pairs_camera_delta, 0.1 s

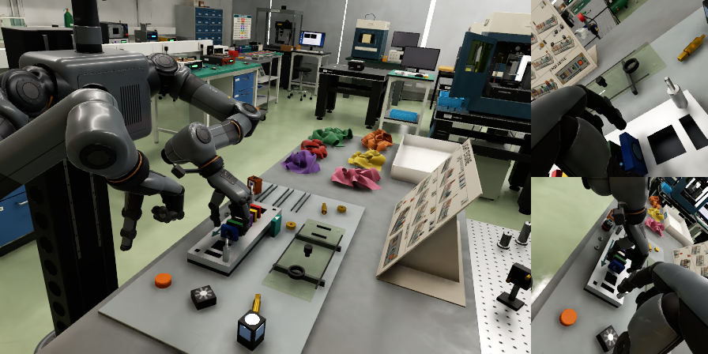R -197 91 654, -8 91 39, 53 -29 79, 71, tips 17 -13 122, 29 105 124, 6 44 75, -13 40 67. L -83 116 895, -7 91 42, -96 -17 21, 35, tips 17 -11 123, 27 -81 125, 6 -44 75, -13 -40 66. Base. Camera 545, 7 -91 -40

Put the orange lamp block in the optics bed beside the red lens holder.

R: position x=+0 y=+0 z=+0 grip=+1 thumb thumb_x=+0 thumb_y=+0 thumb_z=+0 index index_x=+0 index_y=+0 index_z=+0 middle middle_x=+0 middle_y=+0 middle_z=+0 ring ring_x=+0 ring_y=+0 ring_z=+0 | L: position x=+5 y=-19 z=+1 rotation rx=-0.1 ry=+2.1 rz=+0.9 grip=-1 thumb thumb_x=+0 thumb_y=+0 thumb_z=+0 index index_x=+0 index_y=+0 index_z=+0 middle middle_x=+0 middle_y=+0 middle_z=-1 ring ring_x=+0 ring_y=-1 ring_z=-1 | base forward=+0 left=+0 turn_left=+0.0
